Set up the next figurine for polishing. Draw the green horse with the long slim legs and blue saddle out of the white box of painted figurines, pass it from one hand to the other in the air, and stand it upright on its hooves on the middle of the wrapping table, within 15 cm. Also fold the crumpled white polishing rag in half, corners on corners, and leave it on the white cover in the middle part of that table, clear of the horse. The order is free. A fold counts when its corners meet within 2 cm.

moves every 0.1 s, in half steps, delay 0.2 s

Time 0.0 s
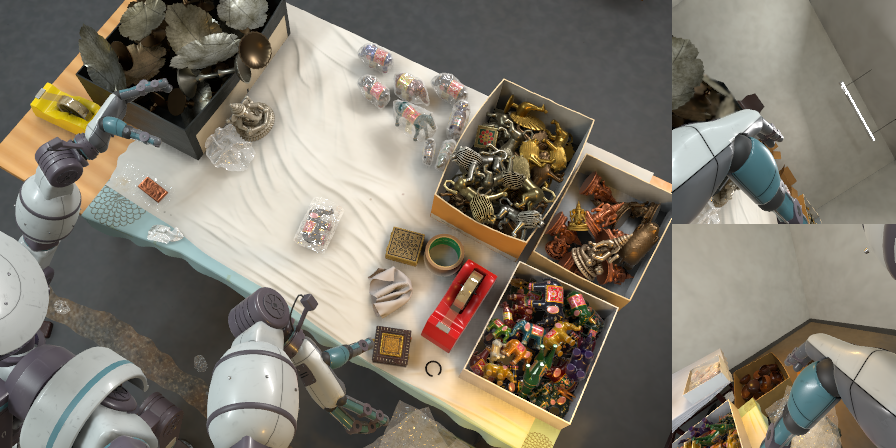C567 R501836312576565510514499401119t521486652i530630654m506630655e450768231 L383845465600496496497505400119t521513652i530370654m506370654e274944401

hold
R519502505497496503500t500503501i500497501m500496500e488480509
R550506509490488509500t500507501i500493501m500493500e478460520
R579510516484482515500t500510501i500490501m500490500e492472523
R595512519480478520500t500511500i500490500m500489500
R605516521479476522500t500510500i500490500m500489500
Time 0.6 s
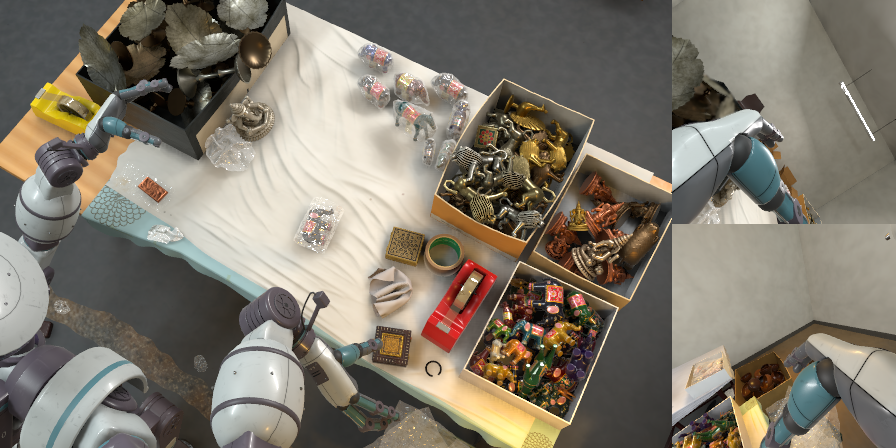C567 R507837313572568511519495402113t521491653i530624655m506625654e448764233 L383845465600496496497505400119t521513652i530370654m506370654e274944401

R607516521480476520500t500510500i500490500m500489500
R606514523480476520500t500511500i500489500m500489500
R606512523480476520500t500511500i500490500m500489500
R606514523481476519500t500511500i500490500m500489500e544534524
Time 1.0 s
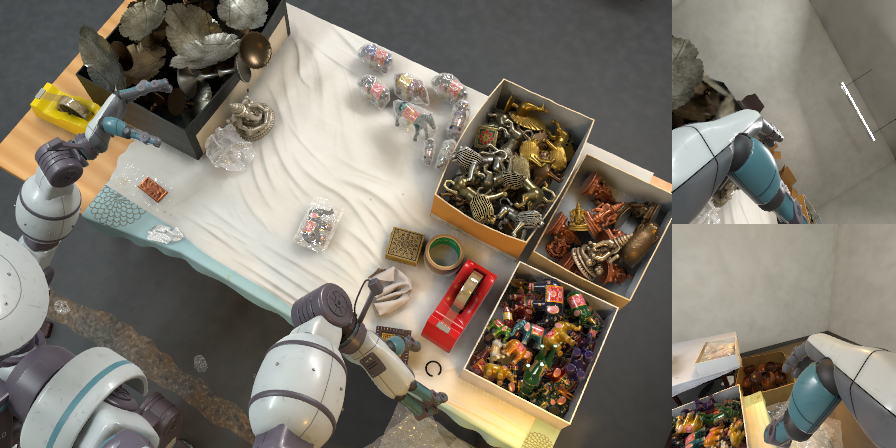C567 R526841317560579510534486407090t521503653i530612655m506613654e452764238 L383845465600496496497505400119t521513652i530370654m506370654e274944401

R606516523481476519500t500511500i500490500m500489500e548540526
R609518522480476520500t500510500i500489500m500489500e545532535
R608516524480474520500t500508500i500495500m500495500e543524545
R606514525481474519500t500502500i500496500m500496500
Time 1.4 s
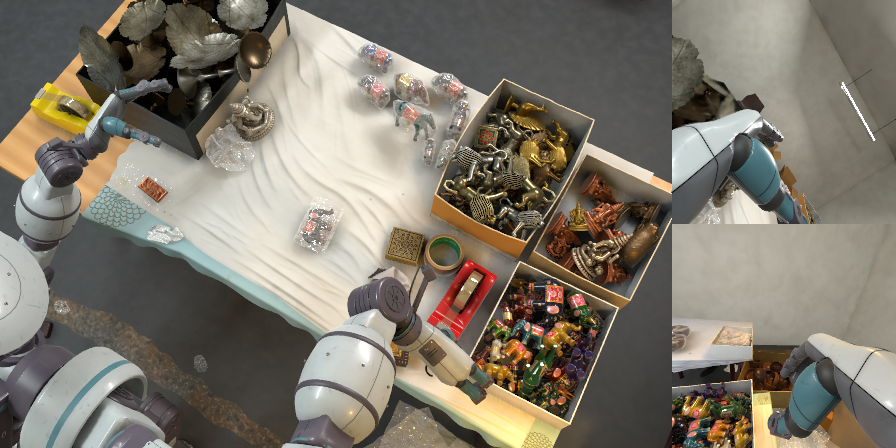C567 R547844322545589506552480417063t521516653i530599655m506599655e461770244 L383845465600496496497505400119t521513652i530370654m506370654e274944401

R606514523481476519500t500502500
R605526521481478517500i500496500
R601540519484478515500t500507499i500493499m500497499
R583562513488482510500t499500500i500499500m500499500
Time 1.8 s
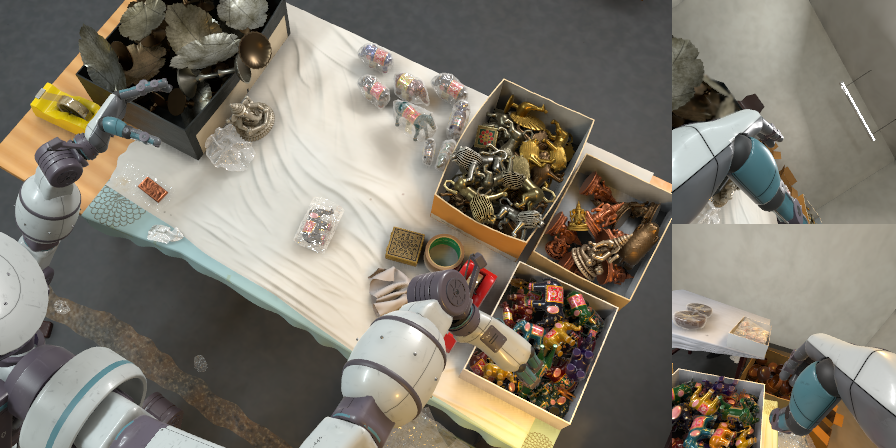C567 R569847327529596499568479430050t522522653i530593655m506592654e470774256 L383845465600496496497505400119t521513652i530370654m506370654e274944401

R559584502492488505500t499500500i500502500m500501500
R536592494t500498500
R522584491m500501500
R511558493
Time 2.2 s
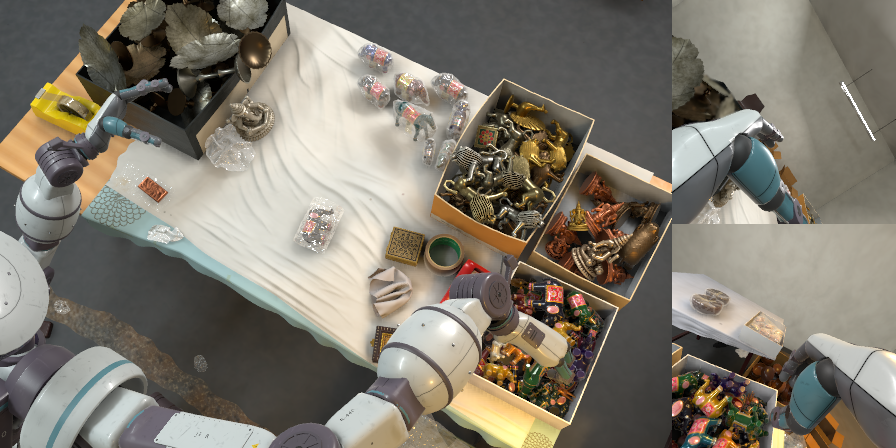C567 R586859329519598491578480441045t521525653i530590655m506591654e478781268 L383845465600496496497505400119t521513652i530370654m506370654e274944401

R503528497
hold
hold
R500504500i500499500
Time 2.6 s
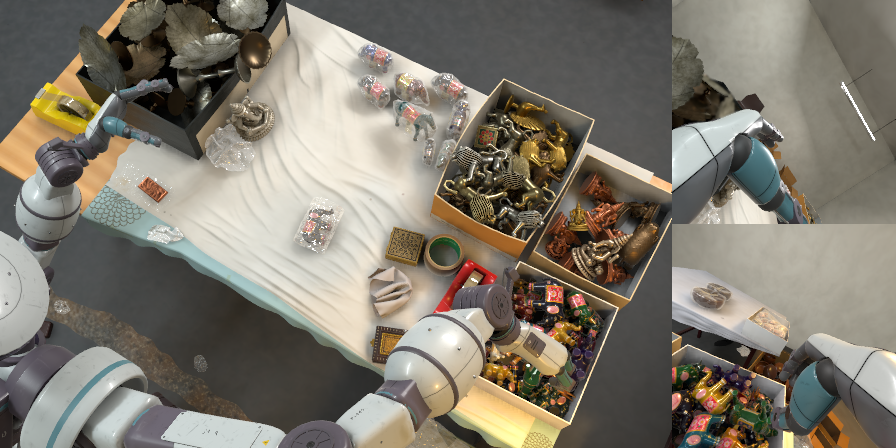C567 R589872328520598491578479442047t521524653i530592655m506592654e481786270 L383845465600496496497505400119t521513652i530370654m506370654e274944401

R496530499e507516498
R492558499497500501500t500505500i500496500m500499500e512526502
R491578497t500501500i500499500e514526509
R493584495t500502500i500498500e516528514
